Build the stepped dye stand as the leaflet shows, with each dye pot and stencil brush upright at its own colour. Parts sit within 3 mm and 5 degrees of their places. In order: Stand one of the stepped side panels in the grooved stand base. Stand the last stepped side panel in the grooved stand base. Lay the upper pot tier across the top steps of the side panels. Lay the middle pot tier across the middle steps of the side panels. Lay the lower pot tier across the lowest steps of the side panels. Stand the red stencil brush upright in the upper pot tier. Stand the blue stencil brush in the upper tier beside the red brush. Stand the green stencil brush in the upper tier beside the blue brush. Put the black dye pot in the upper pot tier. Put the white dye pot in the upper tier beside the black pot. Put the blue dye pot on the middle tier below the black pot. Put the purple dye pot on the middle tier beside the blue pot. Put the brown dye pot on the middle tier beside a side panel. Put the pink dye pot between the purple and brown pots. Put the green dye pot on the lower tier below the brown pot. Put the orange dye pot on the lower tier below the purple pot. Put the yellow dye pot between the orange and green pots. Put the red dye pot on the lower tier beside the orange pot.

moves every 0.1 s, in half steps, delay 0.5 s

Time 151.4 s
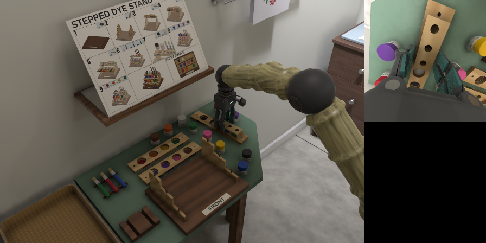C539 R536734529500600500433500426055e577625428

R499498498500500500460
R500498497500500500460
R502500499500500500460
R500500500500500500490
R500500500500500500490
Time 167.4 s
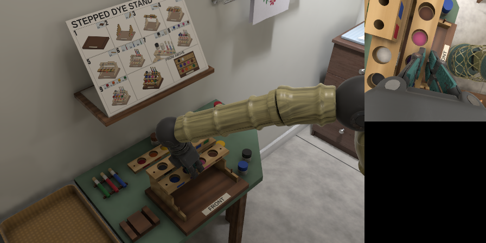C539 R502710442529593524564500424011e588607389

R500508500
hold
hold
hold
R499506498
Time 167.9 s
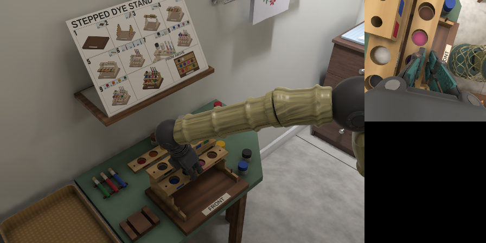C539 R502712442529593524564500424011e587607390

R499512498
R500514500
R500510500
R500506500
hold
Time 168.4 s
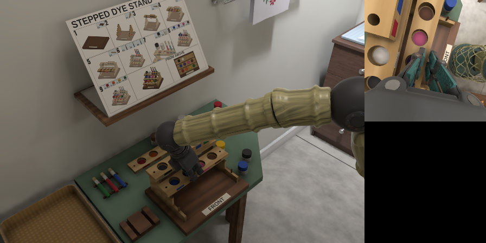C539 R502714442529593524564500424011e587607390

R500502500
hold
hold
R500500500
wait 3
R500500500500500500510
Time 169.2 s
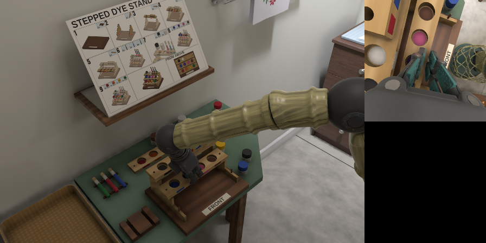C539 R502716442529593524564500424011e586608390

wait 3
R502494499
R502478499
R497460503
R488446507502498499500
R477444519507498497500
R459452535513496494500
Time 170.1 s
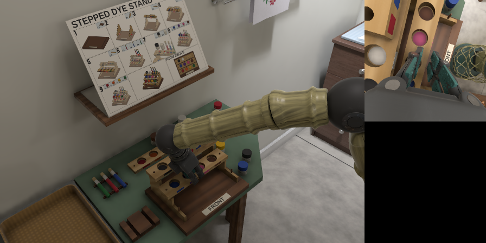C539 R502716442529593524564500424022e586608390

R443464551518496493500
R433478567519496492500
R431490576521494491500
R433508580522494492500
R444528571521494494500e434552520
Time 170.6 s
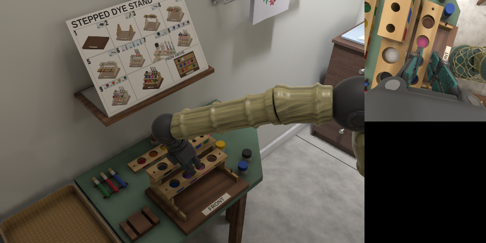C539 R498704445530591528565502424022e585608389

R460542555518494493500e454544535
R472558548515496493500e459542533
R479576548512498493500e452548523
R476586547508500491500e444560527
R471580557500506490500
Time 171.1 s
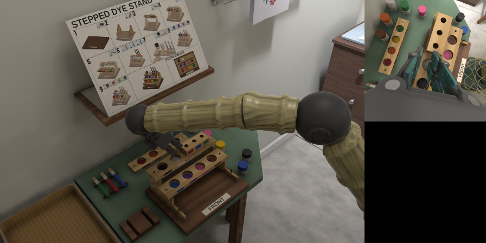C539 R480701464535583545569510428022e566622394

R469568561492510491500
R471550554488510492500
R477530539489510493500
R486514524493506498500
R493508513497502500500
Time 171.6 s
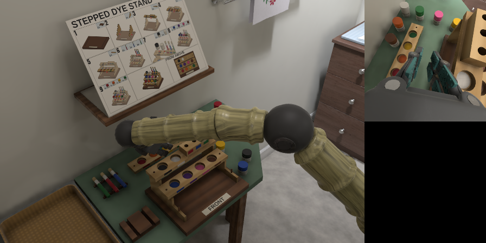C539 R473719477540575553571511430022e552637404

R498502504499500498500
hold
hold
R500498500
hold
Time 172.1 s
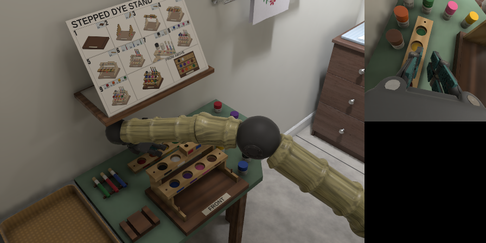C539 R466729489549576542565500424022e544653417

hold
R498512501
R497522503
R498528501
R500526500
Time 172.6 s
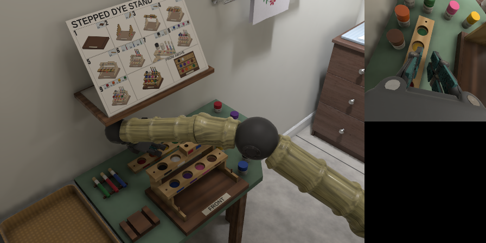C539 R466729489549576542565500424022e544654417

R500516500
R500510500498502501492
R500504497
R502500496
hold
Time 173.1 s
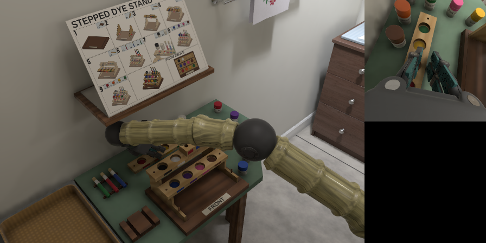C539 R466734490549576542565500424022e543656418

R502500499
R500500500500500500486
R500500500
hold
hold
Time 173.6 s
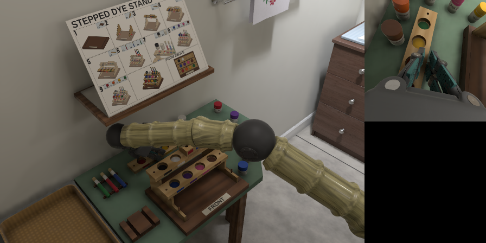C539 R466736489549577541564499423014e543656418

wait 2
R500484500
R502466496
R510450484506498501500
R519442469514494499500
R531434449520492499500
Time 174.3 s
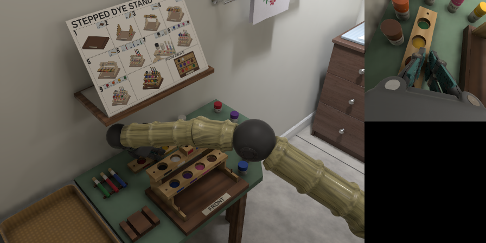C539 R466736489549577541564499424011e543656418

R540428437523492500500e544416426
R541418436520494499500e554420446
R538414442513498500500
R533414445506502501500e551442471
R532416444e554446490
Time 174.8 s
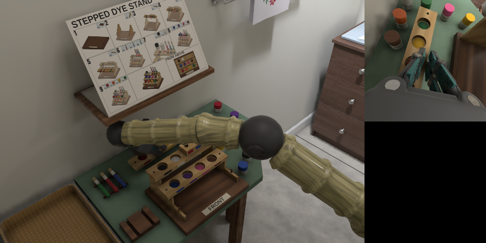C539 R470724483548573549567506426011e547644408

R537432447499504498500e548454487
R541452446496506498500
R547470434496504498500
R556484426494504499500
R563500421492504499500e557460488
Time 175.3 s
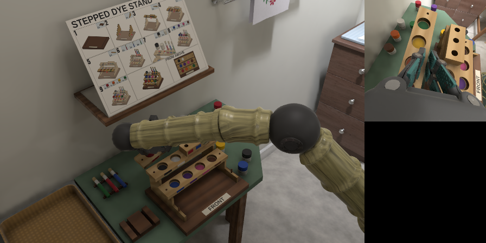C539 R480701467546567559569515429011e563625396

R564516423489506499500e558462515
R564530426486506498500e552468510
R562540424486504498500e543474496
R554554433486502501500
R544566449486502501500
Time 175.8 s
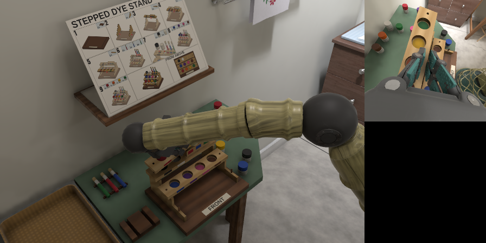C539 R494694449548569554567511427011e576614388

R526568469487502500500
R513562484490502500500
R503542495
R502522499
R500508497
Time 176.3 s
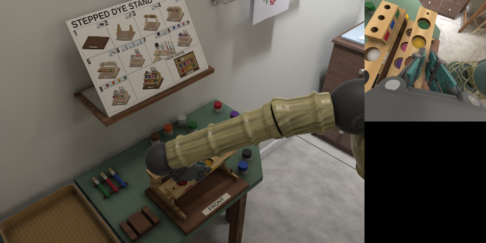C539 R510707431549575545565503424011e587607388

R500504497
hold
hold
R500498500
hold
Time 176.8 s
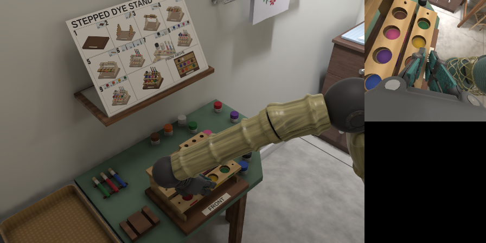C539 R512717429549577541565500424011e585609391

hold
R497502503
R495508507500502500500
R497510505
R498508501
R500506500
R500508500
R500508500
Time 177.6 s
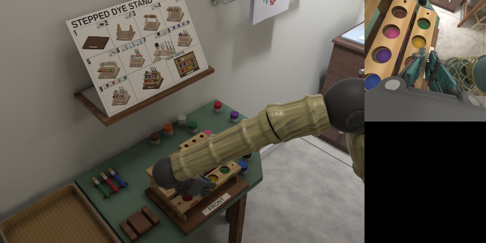C539 R511717429549577541565500424011e585609391

R499506498
R499504498
R500502500
hold
hold
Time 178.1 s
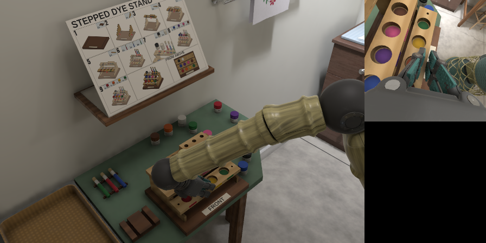C539 R511720430549577541564499423011e583610392

R500506500
R500512500
R500512500
R500510500
hold
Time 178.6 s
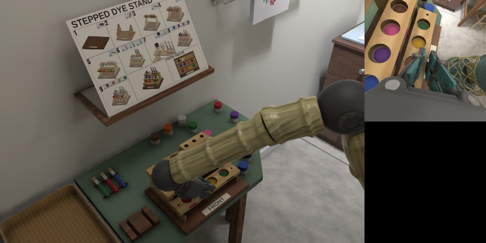C539 R511721430549577541564499423011e582610392

R499506498
hold
hold
R500502500500500500510
hold
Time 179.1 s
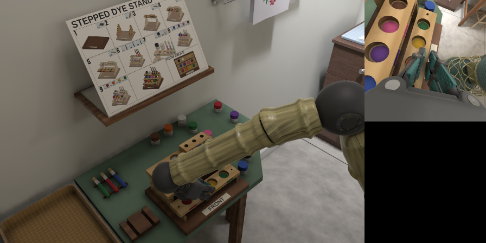C539 R511724430549577541564500423011e581611391

R500500500
hold
hold
hold
R500498500
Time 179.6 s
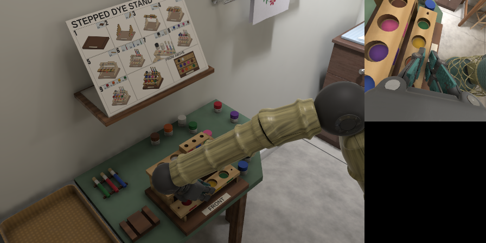C539 R511724430550577541564500423021e581611391

R500484500
R500466500
R493454498497496500500
R480450498494492499500
R456456497492482496500
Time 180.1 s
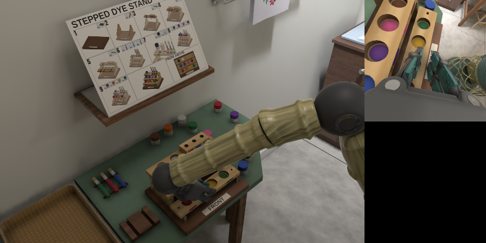C539 R511724430549577541564500423021e581611391

R434464494488474494500
R423472493485468494500
R418474497485466494500
R412476496485464494500e459532535
R404480495484462493500
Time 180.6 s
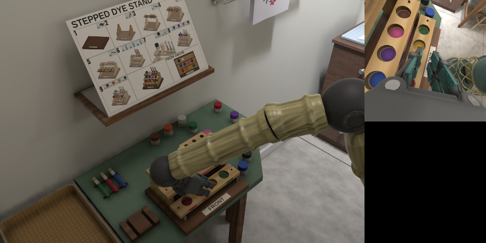C539 R508714430548578541568497426022e584609393

R409486501482464494500
R416494504483466495500
R419504508485466494500
R418514512485466494500
R423524519485466494500
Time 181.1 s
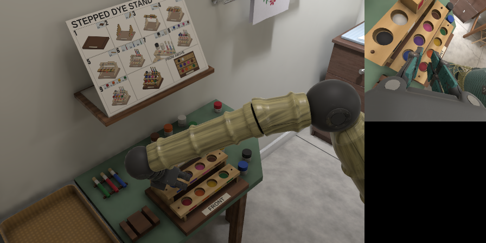C539 R485706428540581543586483452022e574617401

R429530524485468494500
R433538528483468495500
R434546533483466495500
R433552538481464495500
R430558541479462493500
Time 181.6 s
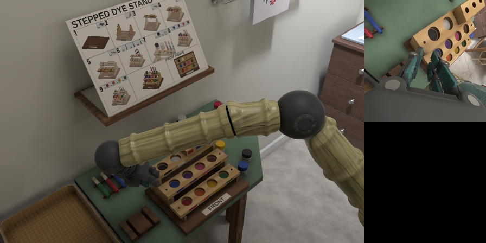C539 R462706430531586541595472485022e560630409

R433560544479462493500
R434558545479462496500
R436548549476462499500
R439542549474464500500
R453530543478472502500
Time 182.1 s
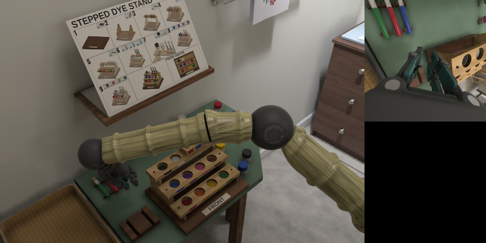C539 R443718439525590535592467520022e547650418

R468518533481480502500
R483506521488488502500
R492504512494494502500
R495500504
R497498503
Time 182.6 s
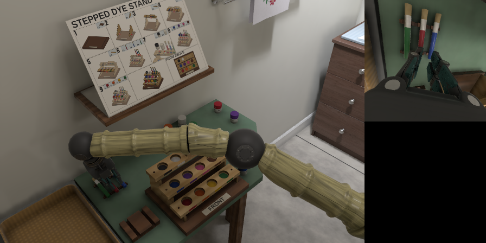C539 R426731452518596521578473556022e534676423

hold
hold
R502500499
hold
hold
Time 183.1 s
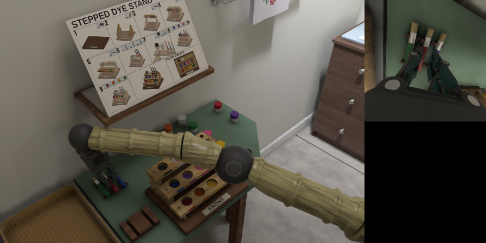C539 R423732456516598514574479564022e531685422

R500510500
R502522499499502498500
R502528499
R500528500
R500518500
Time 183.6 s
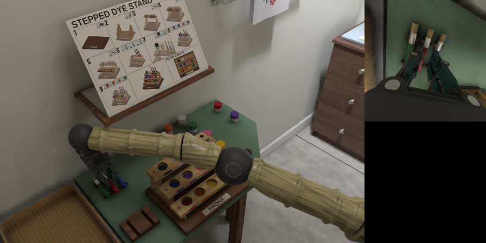C539 R423732456516598514574479564022e531685422

R500510500
R500504500
hold
R500500500500500500478
hold
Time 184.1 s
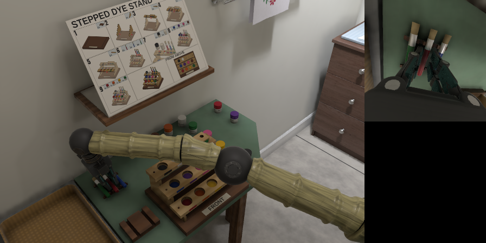C539 R423738456517598513574479564022e531686423

hold
hold
hold
hold
R500484500
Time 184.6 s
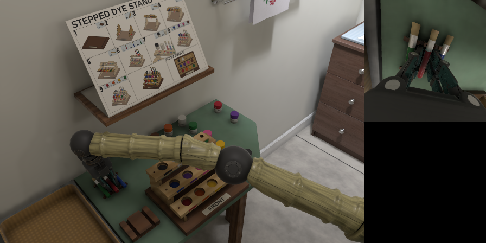C539 R423740456516598513574479564013e531686424

R500470500
R506466498506500501500
R512472496513502500500
R522474495526506500500e530428509
R533478494534508501500
R547470498541512503500
